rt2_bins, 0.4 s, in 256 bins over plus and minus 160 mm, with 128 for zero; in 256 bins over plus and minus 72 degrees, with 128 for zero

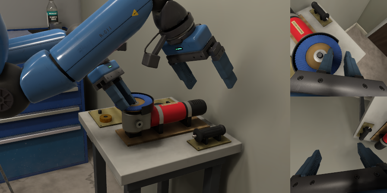R 553 -288 247, 57 -9 -82, -27 92 -28, 94. L 460 -55 123, 42 -50 -76, -76 -65 1, 31. Base. Camera 157 -781 449, 41 83 -36, 90 -44 2

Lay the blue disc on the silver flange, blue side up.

0 128 128 128 128 128 128 0 128 129 137 128 128 128 172 128 128 128
